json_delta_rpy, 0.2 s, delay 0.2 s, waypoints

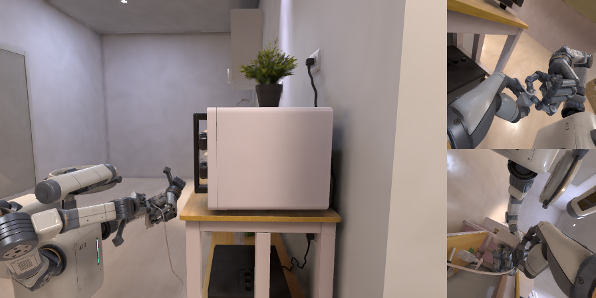R 303 99 720, 50 82 -29, -86 52 -2, 3, tips 18 33 106, 18 59 108, 7 45 63, -11 43 56, -22 42 51. L 301 93 687, -59 -69 -43, -78 62 7, 24, tips 14 -26 124, 24 -65 126, 7 -65 126, -10 -43 56, -22 -42 51. Camera 720 -820 1067, -15 98 -12, 99 15 0

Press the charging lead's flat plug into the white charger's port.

{"right": {"position": {"x": 0.0, "y": 0.0, "z": -3.0}, "rotation": {"roll": -0.2, "pitch": -0.1, "yaw": 0.2}, "grip": 0.00, "thumb": {"thumb_x": 0.4, "thumb_y": 5.5, "thumb_z": -2.6}, "index": {"index_x": 1.1, "index_y": -5.9, "index_z": -3.1}, "middle": {"middle_x": 0.0, "middle_y": -0.2, "middle_z": 0.1}, "ring": {"ring_x": -0.2, "ring_y": 0.3, "ring_z": -0.2}, "little": {"little_x": 0.4, "little_y": -0.1, "little_z": 0.0}}, "left": {"position": {"x": 0.6, "y": 0.9, "z": -0.4}, "rotation": {"roll": -0.1, "pitch": -0.1, "yaw": 0.6}, "grip": 0.11, "thumb": {"thumb_x": 3.9, "thumb_y": -31.9, "thumb_z": -11.2}, "index": {"index_x": -2.9, "index_y": 15.9, "index_z": -5.6}, "middle": {"middle_x": -1.1, "middle_y": 16.1, "middle_z": -6.5}, "ring": {"ring_x": -0.2, "ring_y": 0.2, "ring_z": -0.1}, "little": {"little_x": 0.3, "little_y": 0.0, "little_z": -0.1}}}
